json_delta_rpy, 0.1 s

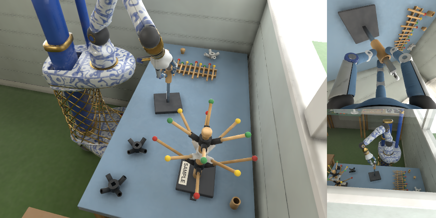R 434 -234 218, 24 44 -86, 44 75 50, 26, tips 0 -21 147, 20 7 152, -20 7 151. Base. Camera 469 -1070 819, -4 70 -71, 100 7 1

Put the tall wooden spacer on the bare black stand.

{"arm": {"position": {"x": 0.7, "y": 0.2, "z": -16.3}, "grip": 0.08}}
